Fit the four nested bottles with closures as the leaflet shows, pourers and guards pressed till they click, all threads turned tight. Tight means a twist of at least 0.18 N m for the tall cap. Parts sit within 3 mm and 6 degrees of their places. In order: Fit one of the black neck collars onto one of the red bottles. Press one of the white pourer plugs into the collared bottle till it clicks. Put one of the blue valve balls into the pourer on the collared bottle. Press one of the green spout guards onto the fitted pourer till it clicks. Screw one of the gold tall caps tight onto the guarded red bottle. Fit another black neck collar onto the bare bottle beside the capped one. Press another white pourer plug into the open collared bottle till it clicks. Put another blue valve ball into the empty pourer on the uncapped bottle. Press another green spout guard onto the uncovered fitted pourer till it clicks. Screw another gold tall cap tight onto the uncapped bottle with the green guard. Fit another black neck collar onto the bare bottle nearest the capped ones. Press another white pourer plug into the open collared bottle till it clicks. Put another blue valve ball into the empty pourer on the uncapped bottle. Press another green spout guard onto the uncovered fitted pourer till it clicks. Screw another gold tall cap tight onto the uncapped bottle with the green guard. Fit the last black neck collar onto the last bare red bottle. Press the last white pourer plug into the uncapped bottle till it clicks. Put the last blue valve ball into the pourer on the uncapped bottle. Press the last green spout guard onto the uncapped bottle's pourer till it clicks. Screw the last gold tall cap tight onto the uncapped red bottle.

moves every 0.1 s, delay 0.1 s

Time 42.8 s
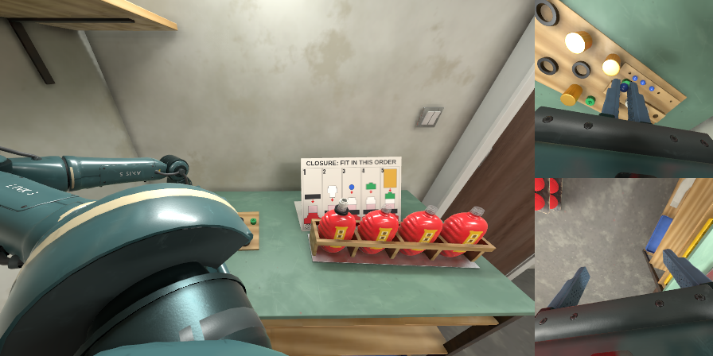C533 R613563217500600500445500583110e589502146 L441613361500600500409500458013e399532304 E556532

L554481499e511507530
L554481500
L554482500
L554483499
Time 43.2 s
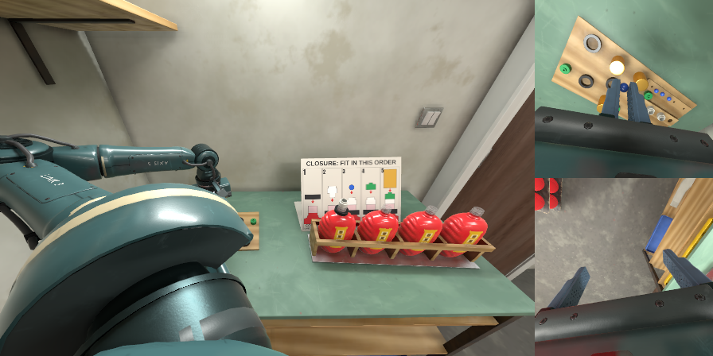C533 R613563217500600501445500583110e589502146 L463605360500600500409500458013e405535318 E556532

L555483499
L554483499
L554484499
L554484499
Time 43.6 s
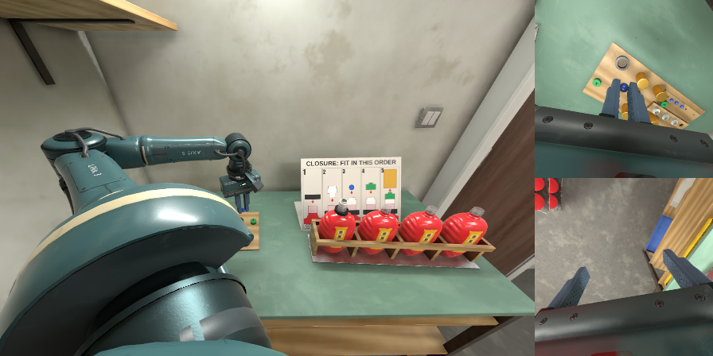C533 R613563217500600500445500583110e589502146 L486597360500600500409500458013e418539335 E556532

L555485499
L555485499
L555485499
L555485499
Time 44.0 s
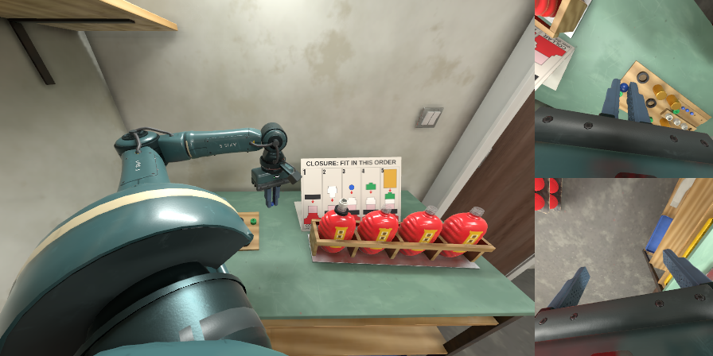C533 R613563217500600500445500583110e589502146 L509591359500600500409500458013e438544350 E556532

Re500501500 L556487499e556505521
L556488499
L556488499
L555489499
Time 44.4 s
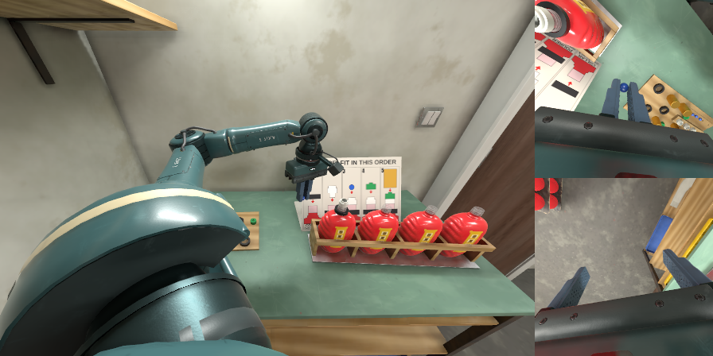C533 R613563217500600500445500583110e589502146 L530585359500600500409500458013e456545356 E556532

L552491500
L546493499
L536496499
L526497500
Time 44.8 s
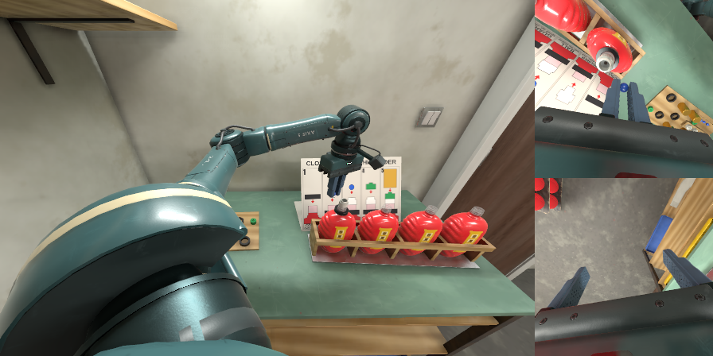C533 R613563217500600500445500583110e589502146 L554581358500600500409500458013e482545357 E556532

L514499500
hold
hold
hold
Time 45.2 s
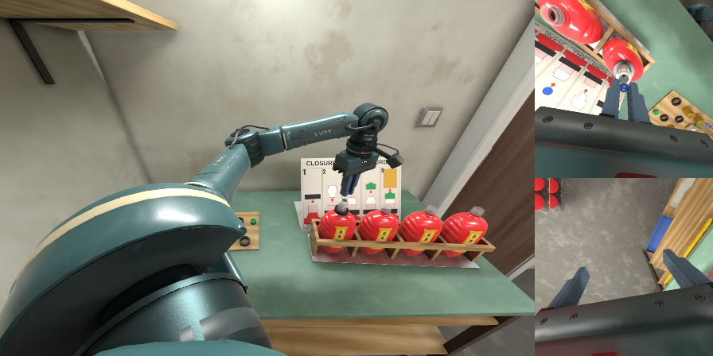C533 R613563217500600501445500583110e589502146 L559581358500600500409500458013e486544356 E556532

hold
L500506500
L500512500
L500513500
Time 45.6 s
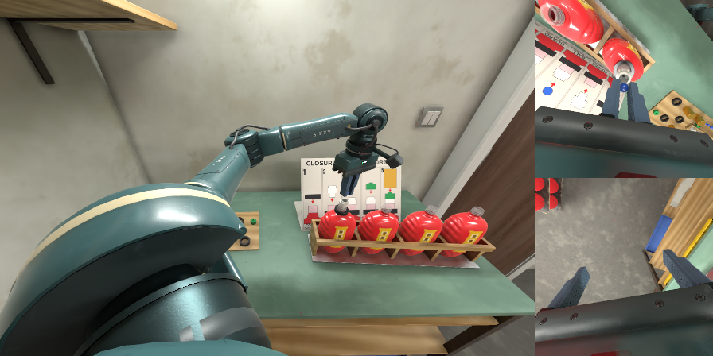C533 R613563217500600501445500583110e589502146 L559582358500600500409500458013e486545356 E556532

L500510500
L500506500
L500503500500500500513
hold
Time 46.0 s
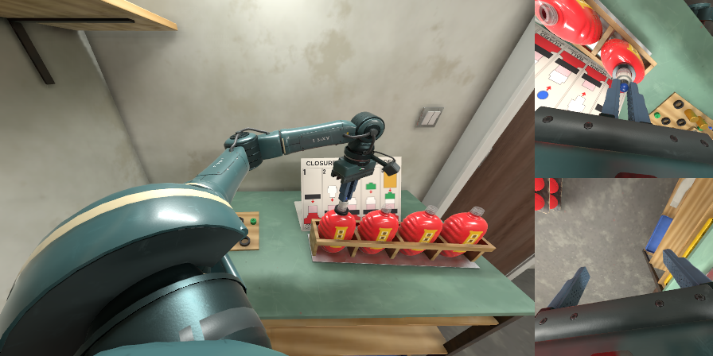C533 R613563217500600501445500583110e589502146 L559586358500600500409500458013e485546356 E556532

hold
hold
hold
L500495500
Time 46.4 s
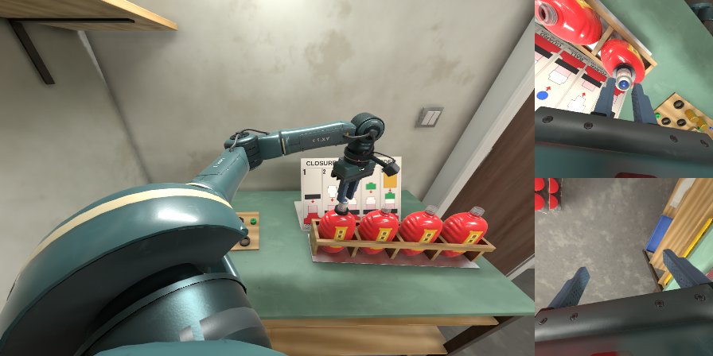C533 R613563217500600501445500583110e589502146 L559586358500600500409500458026e485546356 E556532

L497489500500500500493
L481486504
L462487508500499500500
L450493511500498500500
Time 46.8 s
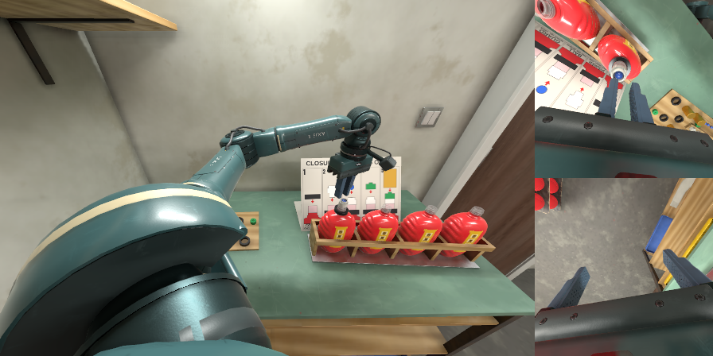C533 R613563217500600501445500583110e589502146 L554582359500600500409500458019e482545357 E556532

L446501511500498500500
L445508511500498500500
L445512511
L446514511500498500500
